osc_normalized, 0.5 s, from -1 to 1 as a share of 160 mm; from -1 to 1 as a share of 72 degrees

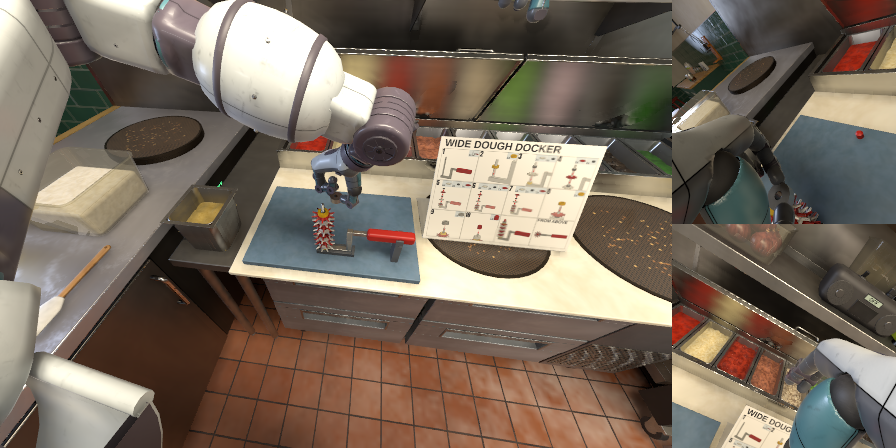R 682 -125 1460, 0 0 -100, 100 0 0, 119, tips 21 -14 152, 30 130 154, 6 130 155. L 576 129 1110, 1 -1 -100, -42 -91 1, 12, tips 25 -35 133, 27 -79 135, 9 -55 79. Base. Head 14 48. Camera 157 20 1500, 65 17 -74, 25 -97 0

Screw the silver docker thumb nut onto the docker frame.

[0.000, 0.000, 0.000, 0.000, 0.000, 0.000, -1.00, 0.000, 0.000, 0.000, 0.000, 0.000, 0.000, 0.000, 0.000, 0.000, -0.204, 0.165, -0.006, 0.003, 0.005, 0.035, 1.00, 0.000, 0.000, 0.000, 0.000, 0.000, 0.000, 0.000, 0.000, 0.000, 0.000, 0.000, 0.000, 0.000, 0.000]
